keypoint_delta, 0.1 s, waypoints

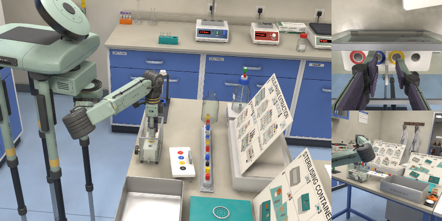R -33 908 1431, 0 100 0, -9 0 -100, 28. Base. Camera 1026, 1 49 87, 100 -3 0

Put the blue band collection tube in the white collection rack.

R501471500502499500501499501 B500500500
